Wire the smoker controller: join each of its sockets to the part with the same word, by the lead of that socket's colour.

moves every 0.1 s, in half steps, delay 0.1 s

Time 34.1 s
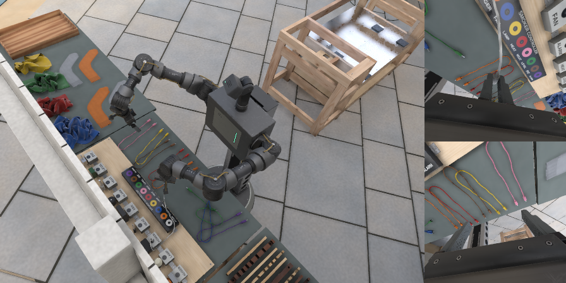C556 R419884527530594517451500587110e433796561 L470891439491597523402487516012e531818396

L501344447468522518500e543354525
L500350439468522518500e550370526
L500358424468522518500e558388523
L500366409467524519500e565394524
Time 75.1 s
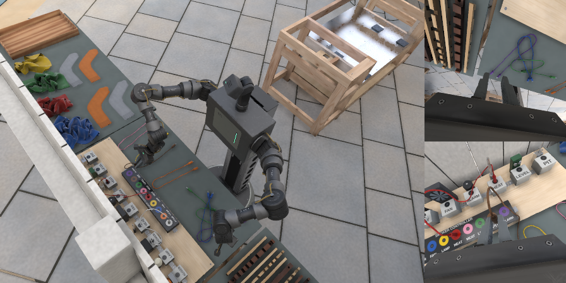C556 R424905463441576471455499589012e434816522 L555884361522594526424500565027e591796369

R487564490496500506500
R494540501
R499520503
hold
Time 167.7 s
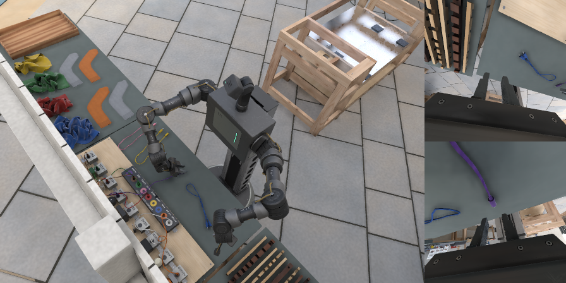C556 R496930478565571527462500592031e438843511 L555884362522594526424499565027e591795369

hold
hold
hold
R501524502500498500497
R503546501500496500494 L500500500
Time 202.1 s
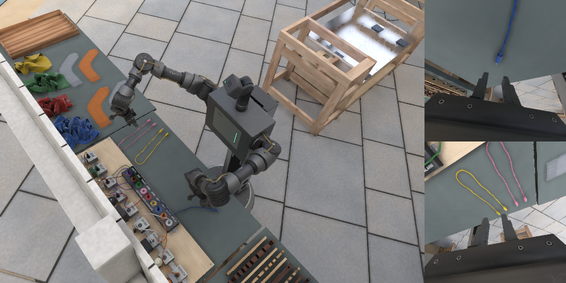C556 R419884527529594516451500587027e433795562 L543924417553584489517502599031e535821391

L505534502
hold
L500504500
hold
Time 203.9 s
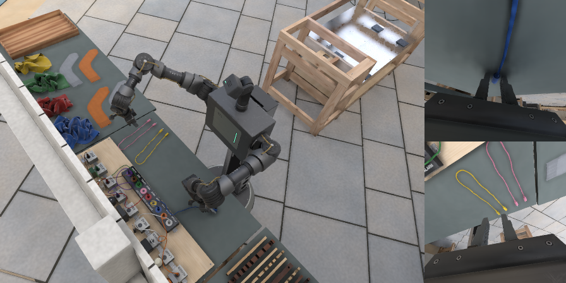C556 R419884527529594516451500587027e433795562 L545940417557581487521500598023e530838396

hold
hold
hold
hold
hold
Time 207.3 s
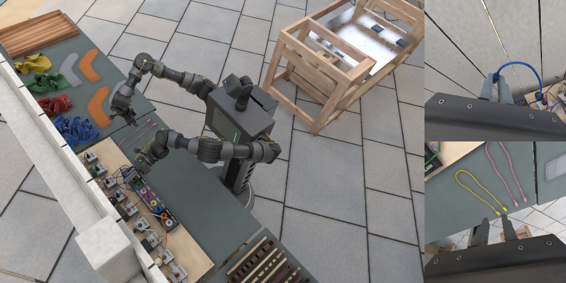C556 R419884527530594516451500587027e433795562 L425845410430535438465559573013e523791426

L492676492551486517500
L495670493550478516500
L495670493551470513500
L493668494550468511500
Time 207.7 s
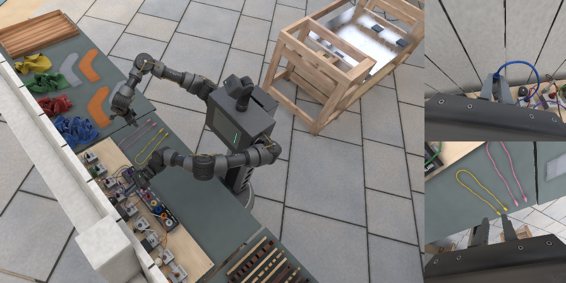C556 R419884527529594516451500587027e433795562 L423879408432546443450528582013e518814419

L493664494546470511500
L495644493533478510500
L497616493520488507500
L498574494
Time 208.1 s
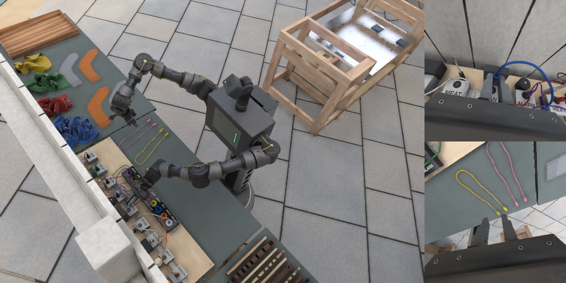C556 R419884527529594516451500587027e433795562 L421909407439557445434502575013e515838421

L497544499
L498518501
hold
hold
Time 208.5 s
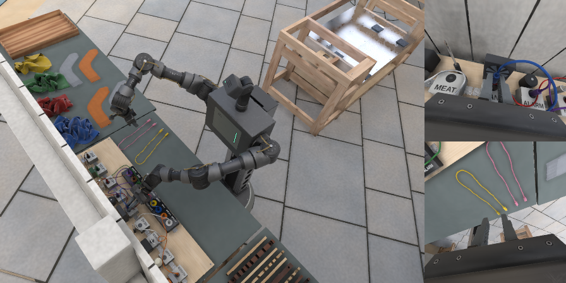C556 R419884527530594516451500587027e433795562 L421917406439558446434500575013e516846423

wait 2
L499502509
L501508517
L501516517
L501520508
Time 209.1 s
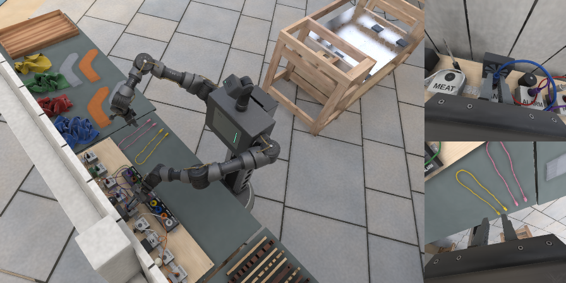C556 R419884527530594516451500587027e433795562 L421918408439558446434500575013e515846424

L501520502e504524500
L500518500e506522498
L499510494e505516496
L496502491500500500500
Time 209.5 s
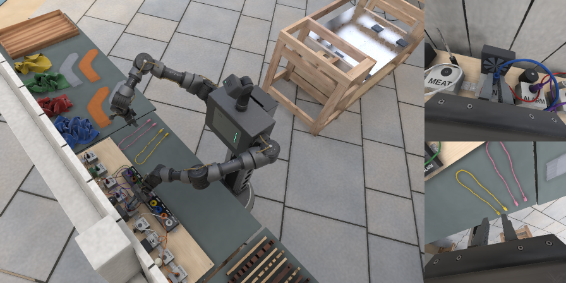C556 R419884527530594516451500587027e433795562 L421922409439558446434500575013e516850425

L493500483
L488500477
L486500473
L488498477
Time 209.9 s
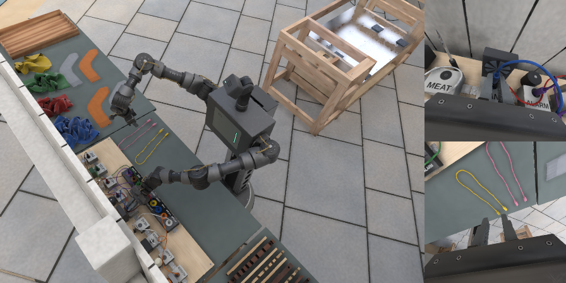C556 R419884527529594516451500587027e433795562 L419922406439558446434500575013e516852425

L497494493
L506490508
L514484518
L519484518
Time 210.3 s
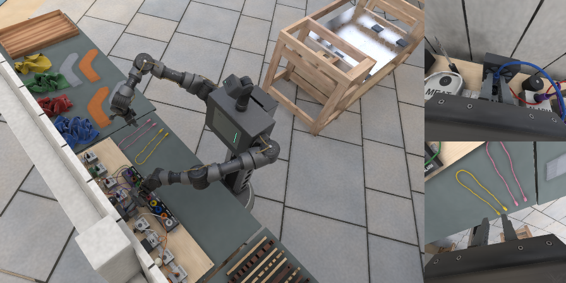C556 R419884527530594516451500587027e433795562 L418921404439558446434500575013e516852425

L514488512
hold
hold
hold
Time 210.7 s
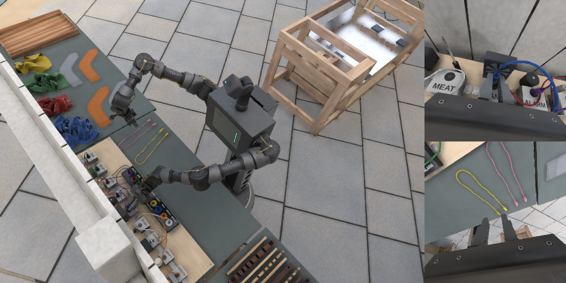C556 R419884527530594516451500587027e433795562 L421919407439558446434500575013e516849422

hold
L502506506
L502512510
L501516508
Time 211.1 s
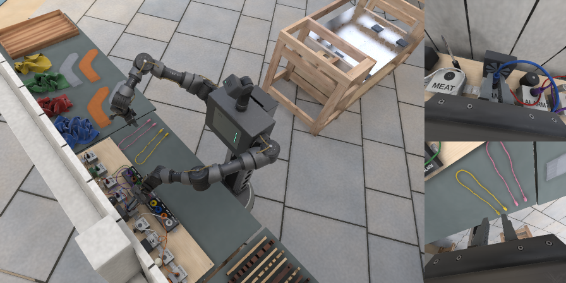C556 R419884527530594516451500587027e433795562 L421920407439558446434500575013e516849422

L499514503
L493510499
L487504495
L483500490
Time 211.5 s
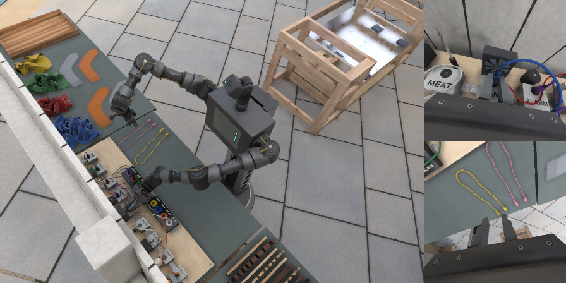C556 R419884527529594516451500587027e433795562 L420922408439558446434500575013e516851424

L480500489
L481498491
L483498492e497514519
L491500495500500500500
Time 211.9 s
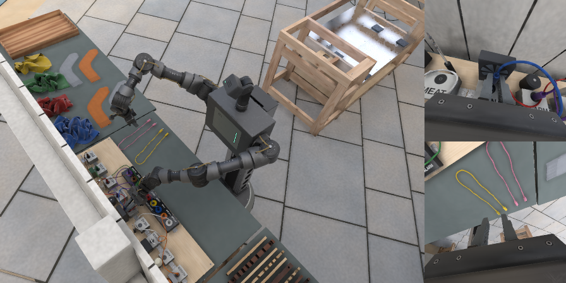C556 R419884527529594516451500587027e433795562 L416922406439558446434500575013e515853429

hold
L510498502
L519498509
L522498510
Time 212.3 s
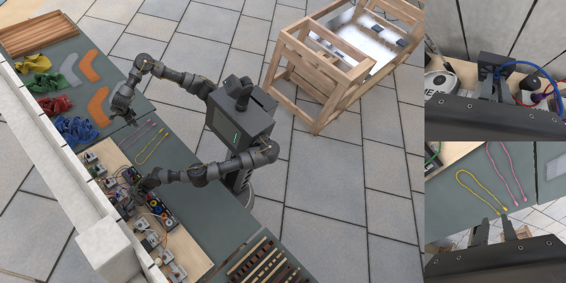C556 R419884527530594516451500587027e433795562 L417922406439558446434500575013e515854429

L519500509
L513500505
L508500503
L503500501
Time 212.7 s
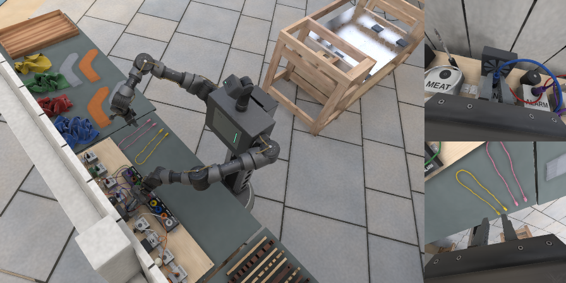C556 R419884527530594516451500587027e433796562 L420922407439558446434500575013e516853424

L501502502
L500506500
L500508500
L500510500
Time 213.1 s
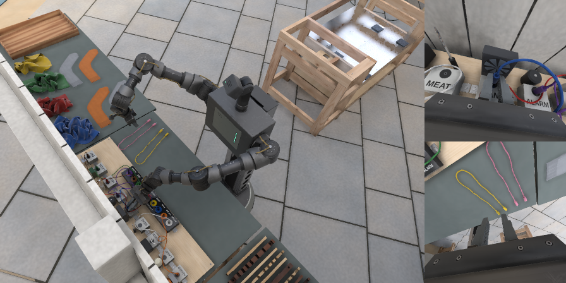C556 R419884527530594516451500587027e433796562 L420923407439558446434500575013e516853424

L500510500
L500510500
hold
hold
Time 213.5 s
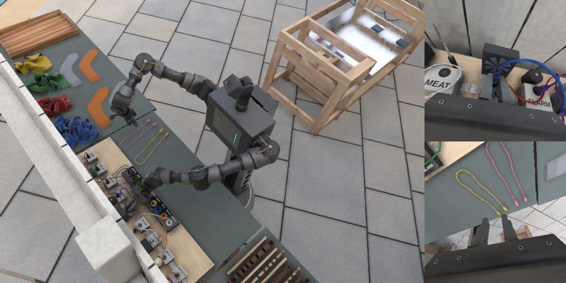C556 R419884527529594516451500587027e433796562 L420924407439558446434500575013e516854425

hold
L500490500
L500480500
L500468500
L500466500
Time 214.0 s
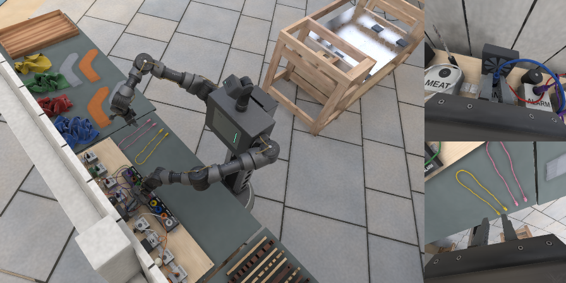C556 R419884527530594516451500587027e433796562 L420923407439559446434500575013e516853424

L503478501500506500500
L502492499500512500500
L498500496500522500500
L498500496500532500500
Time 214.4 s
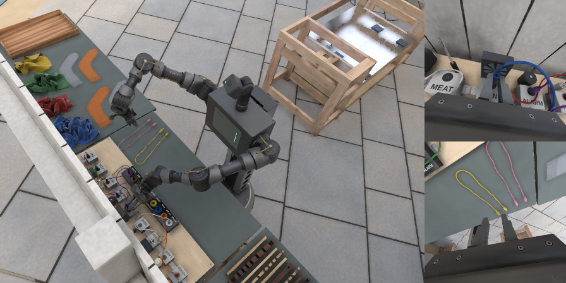C556 R419884527529594516451500587027e433796562 L420918408437558448437500577013e517849420

L500498496500542500500
L503498497502548499500
L503498497502550499500
L501498497500550500500
